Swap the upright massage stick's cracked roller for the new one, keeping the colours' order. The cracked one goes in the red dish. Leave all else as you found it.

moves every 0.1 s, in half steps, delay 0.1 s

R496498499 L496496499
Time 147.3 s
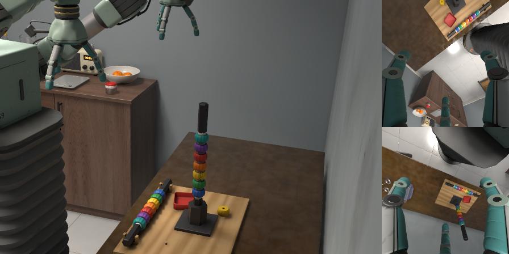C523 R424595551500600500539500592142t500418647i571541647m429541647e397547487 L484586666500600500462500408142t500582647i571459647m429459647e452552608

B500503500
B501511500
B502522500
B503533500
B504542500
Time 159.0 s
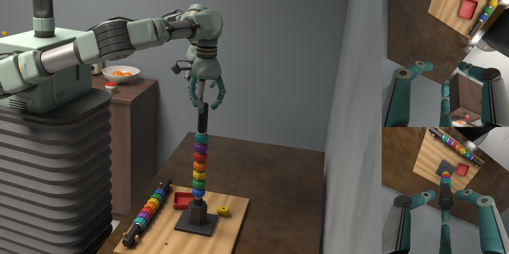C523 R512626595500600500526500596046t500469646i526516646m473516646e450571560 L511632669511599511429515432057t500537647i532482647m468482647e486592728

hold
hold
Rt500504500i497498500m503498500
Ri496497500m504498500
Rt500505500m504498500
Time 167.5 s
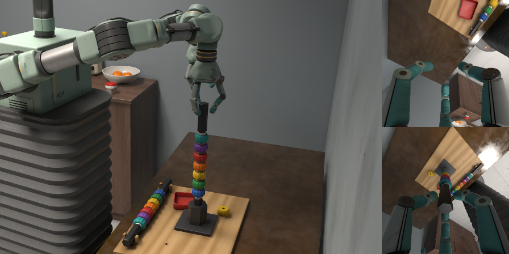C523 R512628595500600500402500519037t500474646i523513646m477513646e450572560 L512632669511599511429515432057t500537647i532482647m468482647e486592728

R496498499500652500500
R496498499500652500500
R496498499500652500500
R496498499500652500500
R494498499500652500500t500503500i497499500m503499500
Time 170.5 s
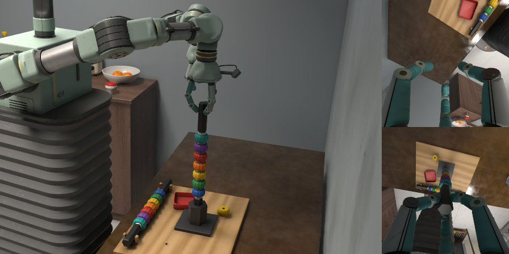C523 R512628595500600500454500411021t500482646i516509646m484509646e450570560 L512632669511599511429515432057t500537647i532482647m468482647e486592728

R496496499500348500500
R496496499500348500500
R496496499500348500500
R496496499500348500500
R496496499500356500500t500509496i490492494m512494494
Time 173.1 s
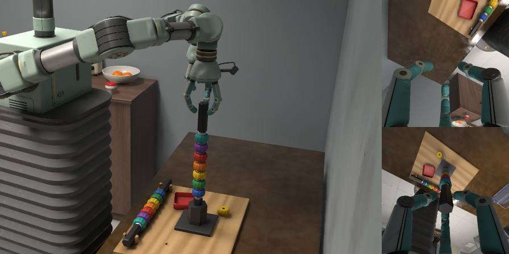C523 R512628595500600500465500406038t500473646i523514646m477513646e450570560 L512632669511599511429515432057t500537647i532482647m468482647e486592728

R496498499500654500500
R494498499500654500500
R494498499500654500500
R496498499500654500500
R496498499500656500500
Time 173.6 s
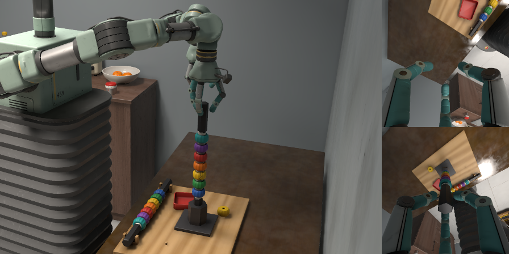C523 R512628595500600500400500491038t500473646i523514646m477513646e450571560 L512632669511599511429515432057t500537647i532482647m468482647e486592728

R496498499500656500500
R496498499500654500500
R496496499500654500500
R496496499500654500500
R496498499500654500500
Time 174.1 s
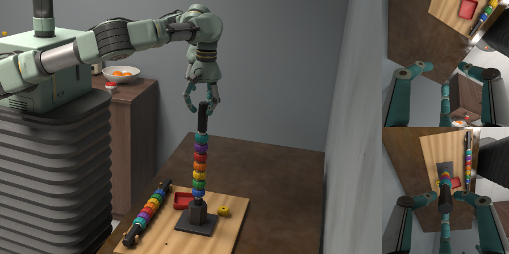C523 R512628595500600500449500586038t500473646i523514646m477513646e450572560 L512632669511599511429515432057t500537647i532482647m468482647e486592728

R496498499500654500500
R496498499500654500500t500504500i497498500m503498500
R496498499500654500500m504498500
R494498499500646500500t500504500i496498500e507516503
R494498499500606500500t500504500i496498500m504498500
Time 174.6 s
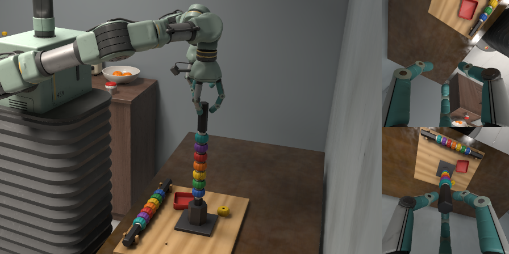C523 R512628595500600500554500584032t500477646i521512646m479512646e450572559 L512632669511599511429515432057t500537647i532482647m468482647e486592728

R496498499500560500500t500504500i496498500m504498500
R496498499500522500500t500504500i496498500m504498500
R496498499500496500500t500504500i496498500m504498500
R496498499500450500500t500499500i496498500m500499500
R496498499500402500500t500504498i495497497m506496497
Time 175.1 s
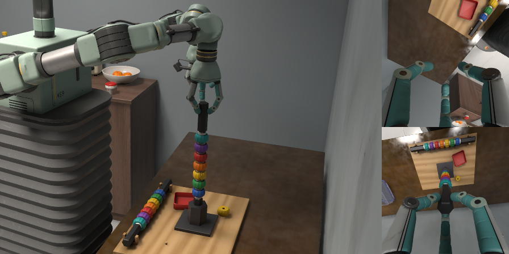C523 R512628595500600500579500561023t500481647i517510647m483510647e451573559 L512632669511599511429515432057t500537647i532482647m468482647e486592728

R496498499500366500500t500509495i490493494m513493493
R496498499500350500500t500512495i488492493m516493492
R496496499500346500500t500510496i491493495m513495494
R496496499502346500500t500511496i489492494m514494493
R496496499502346500500t500512495i487491493m515493492
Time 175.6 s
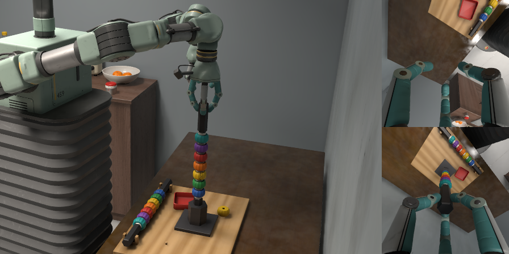C523 R512628595500600500494500600021t500481646i516510646m484509646e450572560 L512632669511599511429515432057t500537647i532482647m468482647e486592728

R494496499500346500500i486490492m516492491
R494496499500346500500
R494496499500344500500
R496496499500344500500
R496496499502344500500
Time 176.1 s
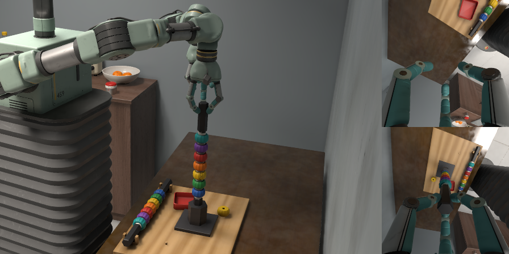C523 R512628595499600500408499538021t500482646i516509646m484509646e450571560 L512632669511599511429515432057t500537647i532482647m468482647e486592728

R496496499502346500500
R496496499502346500500
R496496499500346498500
R494496499500346498500
R494496499500346500500
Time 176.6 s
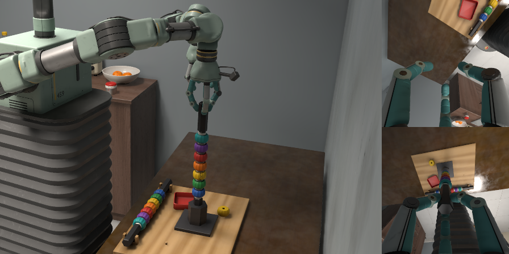C523 R512628595500600500425500433021t500482646i516509646m484509646e450571560 L512632669511599511429515432057t500537647i532482647m468482647e486592728

R496496499500346500500
R496496499500346500500
R496496499500344500500
R496496499500344500500
R496496499500346500500
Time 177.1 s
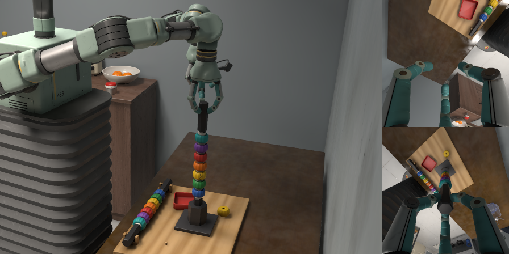C523 R512628595500600500527500404021t500482646i516509646m484509646e450570560 L512632669511599511429515432057t500537647i532482647m468482647e486592728

R496496499500346500500
R496496499500354500500t500509496i490492494m512494494
R496496499500394500500t500503498i496497498m504498498
Rt500499500i501500500m499500500
Rt500498500i502501500m498501500
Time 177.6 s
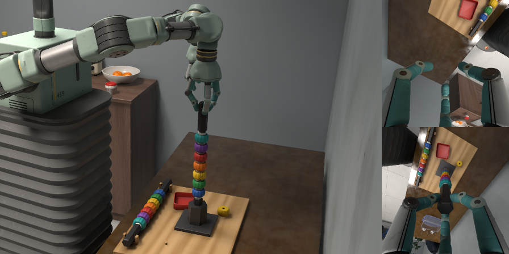C523 R512628595500600500595500469022t500481646i516510646m483509646e450570561 L512632669511599511429515432057t500537647i532482647m468482647e486592728

Rt500497500i503502500m498502500
Rt500496500i504502500m497502500
Rt500495500i505503500m495503500
Rt500496500
Rt500497500m497502500
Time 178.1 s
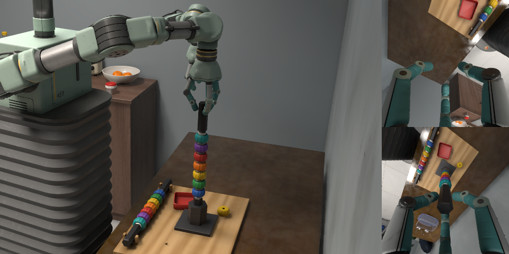C523 R512628595500600500596500473033t500475646i521513646m479512646e450570561 L512632669511599511429515432057t500537647i532482647m468482647e486592728

hold
hold
R494498499
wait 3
R496498499500548500500
R496498499500598500500
R496498499500636500500
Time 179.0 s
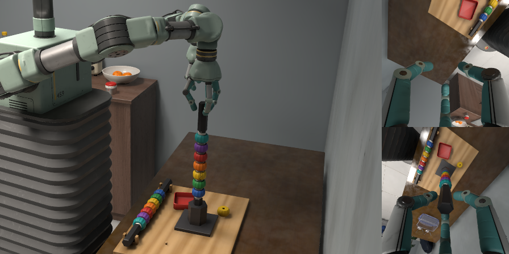C523 R512628595500600500595500468037t500473646i523514646m477513646e449570561 L512632669511599511429515432057t500537647i532482647m468482647e486592728

R496498499500648500500
R496498499500652500500
R496498499500654498500
R496498499500654498500
R496498499500654498500
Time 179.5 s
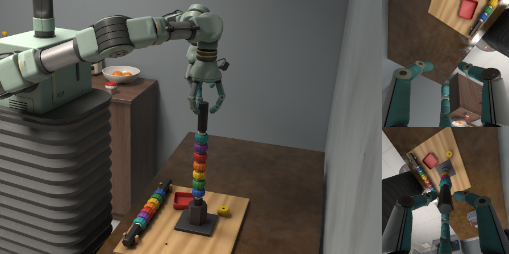C523 R512628595500600500520500402037t500473646i523514646m477513646e450570561 L512632669511599511429515432057t500537647i532482647m468482647e486592728

R496496499500654500500
R496498499500654500500e507514503
R496498499500654500500
R496498499500652500500
R494498499500652500500
